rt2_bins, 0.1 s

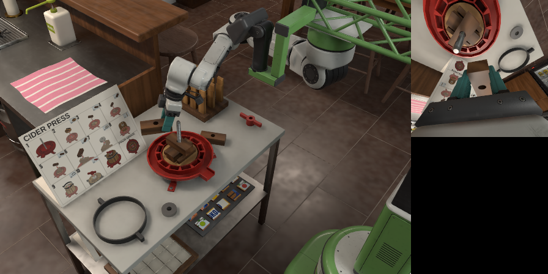R 716 338 261, 18 24 -96, -80 60 0, 41. Base. Camera -80 1005 1172, 49 -54 -69, -74 -67 0

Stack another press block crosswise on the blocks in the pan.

0 128 113 132 128 128 155 169 128 128 128
